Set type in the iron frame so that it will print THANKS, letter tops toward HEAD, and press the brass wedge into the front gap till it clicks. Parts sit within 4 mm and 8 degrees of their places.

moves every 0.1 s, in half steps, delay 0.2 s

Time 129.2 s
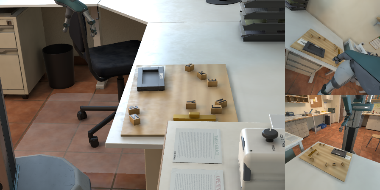C525 R440622653500600500591500459096t515488623i521606624m504606625e451492644

hold
B505500496
B518500485
B534499471
B547498460
R506502499 B553498456
B551498458
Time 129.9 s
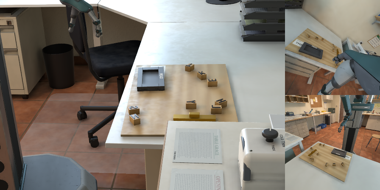C525 R453622648500600500587500451096t515488623i521606624m504606625e460492639

B542499464
B528499476
hold
hold
hold
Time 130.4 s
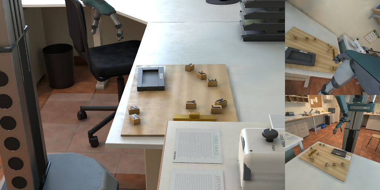C525 R466622642500600500582500443096t515488623i521606624m504606625e474491631

hold
hold
hold
R498500501
hold
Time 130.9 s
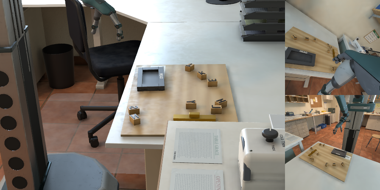C525 R465622642500600500583500444096t515488623i521606624m504606625e474492631

hold
hold
Rm500497500
Ri498500500m500480498
Ri496500500m500453483
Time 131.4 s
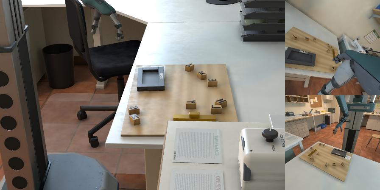C525 R465622642500600500583500444096t515488623i521606624m504606625e474492631

Ri495500500m502445459
Rm502462455
Ri498500500m502486468
hold
Rm500499496
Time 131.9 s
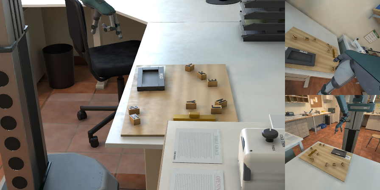C525 R465622642500600500583500444072t515488623i516605624m506544577e474492631

Rt500502501i500498501
R505496496504506499500t500512501i500489501
R512490493509512499500i500489501
R525476484518526494500t500512501i500487500
R540460476527540493500t500507499i499487500
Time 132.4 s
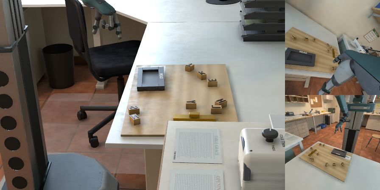C525 R466621641501600503580501440058t515496625i516595625m506543575e473489632

R545446470534552492500t500506499i500487500
R545436467539558492500t500509499i500489500
R541426465539564492500t500511500i500495500
R538422465536564491500t500511500i500496500
R532418466534564492500t500505500i500492499m500500499
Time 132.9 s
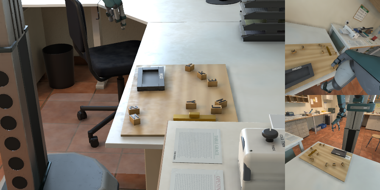C525 R478607635516594529546519413035t515510624i515578625m506543575e462466637

R525416470532562494500t500499500i500499500m501500500
R516422474529556496500t500504500i500495500
R507434480522546496500t501519497i502484497m500500498
R505452486516534498500t500502500i500502500m499500500
R503470490510520500500
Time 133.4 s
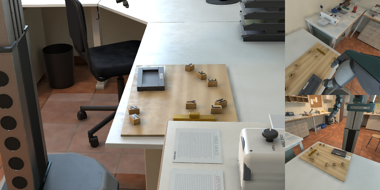C525 R484587629539584538500541409020t515521624i516568625m507543574e445446647

R502486496504510499500m500500501
hold
R500500500
hold
hold
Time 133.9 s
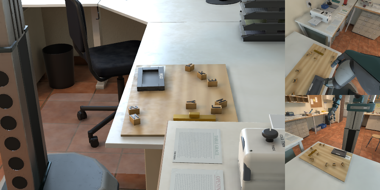C525 R485582627544582538492545411027t515517625i515576625m506543574e442443649

R500504500
R500512500e500512500
R500524500e498524501
R500534500e497534502
R500542500e500542500
R500552500e506550495
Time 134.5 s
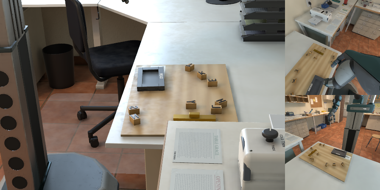C525 R485587627544582538492545411027t515517625i515576625m506543574e442448649

R500554500e508552494
R500552500e506550495
R500546500e502546499
R500544500e500544500
R500540500e497542502
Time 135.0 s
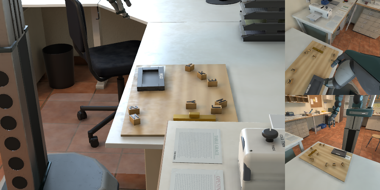C525 R485600627544582538492545411027t515517625i515576625m506543574e443460648

R500542500e498542501
R500544500e500544500
R500546500e502546499
R499542498e498542501
R499542498e498542501
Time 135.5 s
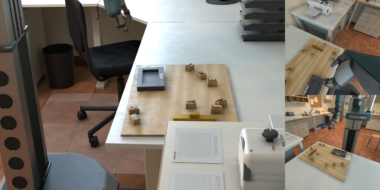C525 R485612627544582538492545411027t515517625i515576625m506543574e443472648

R500542500e498542501
R500544500e500544500
R500542500e498542501
R500544500e500544500
R500544500e500544500
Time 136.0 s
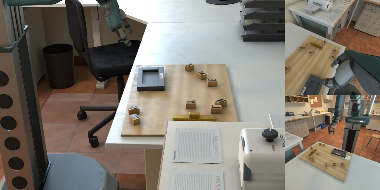C525 R485623627544582538492545411027t515517625i515576625m506543574e443483648

R500544500e498544501
R500540500e495540504
R500532500e489536508
R500522500e490524507
hold
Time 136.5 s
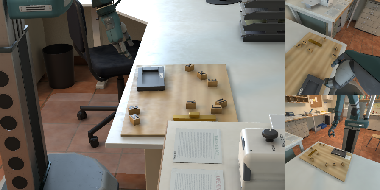C525 R485633627544582538492545411027t515517625i515576625m506543574e442494649

hold
hold
hold
hold
R500498497t500507500i500496500
R499496491498498501500
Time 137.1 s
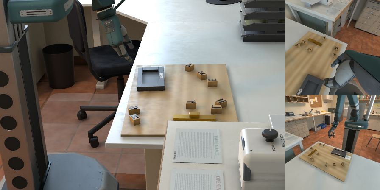C525 R485634627544582538492545411027t515517625i515576625m506543574e442495649

R497510475494494502500i500496500
R496530454490490503500t500501500i499500500
R494552430484486502500t501508498i501492499m500500499
R492566414480482503500t500501500i500498500m500501500
R489572407476480505500t500508499i501492499m500500499
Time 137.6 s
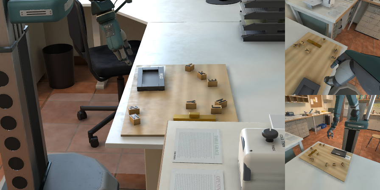C525 R484640619540585535497539408017t515525624i515571625m506543574e444500642

R488572405478478506500t499496501i499502501m500500501
R489566414479480508500
R491560430480482507500
R495546456488488504500t500498500
R500532480494494502500
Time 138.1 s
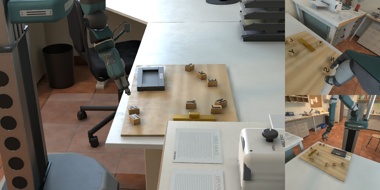C525 R482657597529592525513522403017t515525625i515570626m506543574e449517624

R501516492
hold
R499500498
hold
hold
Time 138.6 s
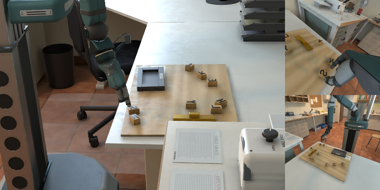C525 R482662594528593524515520403018t515524624i515570626m506543574e451521621

R502510499
R504522499500498500500
R508532501
R510534500500496500500
R508530501
R507524502
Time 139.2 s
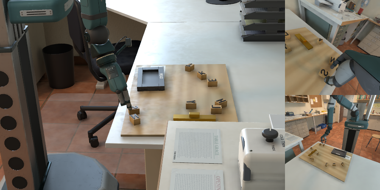C525 R484667594527593524517520403018t515524624i515570626m506543574e453527619

R506516501
R503510500
hold
hold
R500500500t500506500i500494500
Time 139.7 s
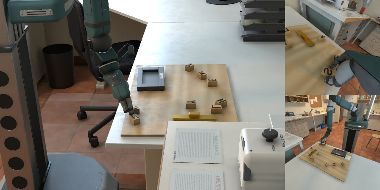C525 R485671594527593524517520404018t515524624i515570626m506543574e455530618

hold
Ri500493500
Rt500505500i500493500
Rt500501499i500496499
Rt501505499i501494498m500500498
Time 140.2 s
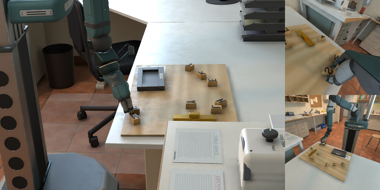C525 R485671594527593524517520404010t515529625i515564626m506543574e455530618

Rt501506498m500500497
Rt501508498i501494498m500500497
Rm500500497
hold
Rt500506499m500500497
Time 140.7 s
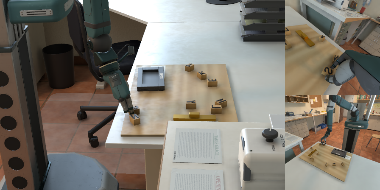C525 R485671594527593524517520404009t515530624i515563626m506544571e455530618

R500498500
R500492500m500500497
R501484502
R502468506506510498500
R503456515515522494500
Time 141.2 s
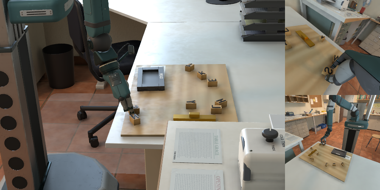C525 R485669595528593524517520404009t515530624i515563626m507544567e454529619

R508468524527538493500
R509490533536552491500
R513504538539560492500
R512506541537564493500
R512508543535564497500
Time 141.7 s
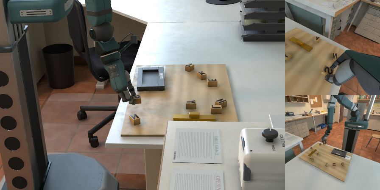C525 R487664601544584532485542411009t515530624i515563626m507544567e455522624

R512510543533562501500
R509520533524548502500
R507528520514530502500
R504528509
R501520502
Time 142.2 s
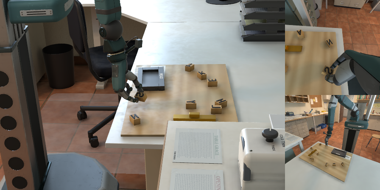C525 R491668610559576527449561439009t515530624i515563626m507544567e460524627

R500512500500500500500
R498508501t500505499i501495499
Rt500502500i500498500
R500502500t500499500i500502500
Rt500497500i499504500
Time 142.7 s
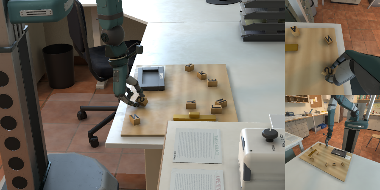C525 R491671611559576527448561440010t515528625i515562626m507544567e462527627

Rt500496499i499507500
Rt500496499i499509500m500500502
Ri499510501m500501504
Rt500499500i499510501
Ri499511501m500501503
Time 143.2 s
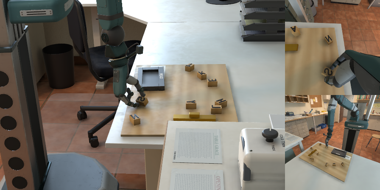C525 R491671611559576527448561440016t515523624i515564624m507544569e462527627

Ri499512502
Rt500501500i499512502m500500502
Ri499513502
Ri499513502m499500502
R499502498i499514502
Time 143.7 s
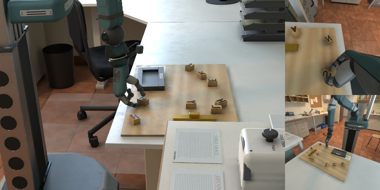C525 R491671611559576527448561440017t515524624i516566624m507544572e462527627

R499496498i499515502m500499501
R499488498500498500500i499516502m500499501
R500474497494484499500
R503464498487466499500t500493500i499518500
R506466498480446500500i499508499
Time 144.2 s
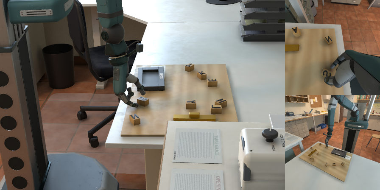C525 R491667610557577529453560435023t515524624i515580626m506544574e460525627

R508478501475432503500i500496499
R511488502471426504500i500491500
R513490501469424505500i501492500
R512490503468426506500
R512490506466426508500
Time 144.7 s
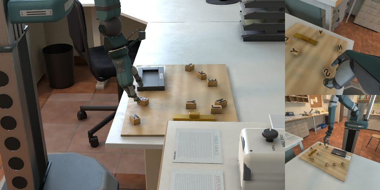C525 R492663611536585538496542409029t515517624i515578626m506543574e458520629

R512490506466428508500
R512490506464428509500
R510490507463428510500
R510492510461430511500
R509494509464438509500
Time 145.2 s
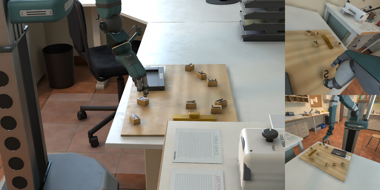C525 R493661611507597523553516417028t515517624i515577625m506543574e459519632

R509496509469448508500
R505500506478464506500
R504506505488480504500
R501506502496492501500
hold
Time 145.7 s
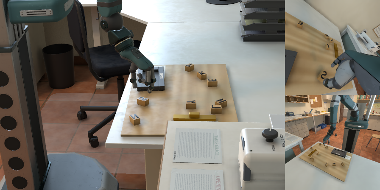C525 R495660612495600499582503442028t515517624i515577625m506543574e461519634

R498500501500500500500
hold
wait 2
R500510500502504499500
R499522498505508496500
R498532497505508496500
